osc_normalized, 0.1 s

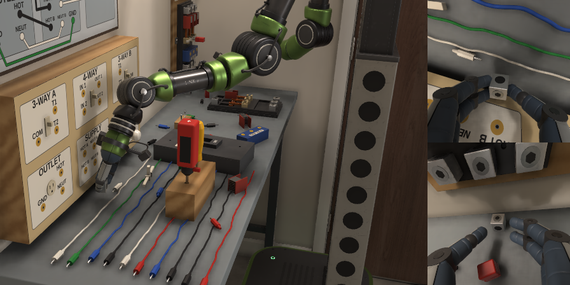R 525 -298 896, 86 15 -49, 11 -99 -10, 32, tips 0 -25 145, 12 24 147, -12 23 147. L 501 634 904, 37 -8 -92, -15 98 -15, 20, tips 0 19 145, 12 -18 146, -12 -18 147. Base. Camera -35 1703 1492, 22 -90 -38, -97 -25 4

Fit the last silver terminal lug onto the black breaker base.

[0.021, 0.002, -0.014, 0.000, 0.000, 0.000, 0.48, 0.000, 0.000, 0.000, 0.000, 0.000, 0.000, 0.000, 0.000, 0.000, 0.000, 0.000, 0.000, 0.000, 0.000, 0.000, 0.91, 0.000, 0.000, 0.000, 0.000, 0.000, 0.000, 0.000, 0.000, 0.000, 0.000, 0.000, 0.000]
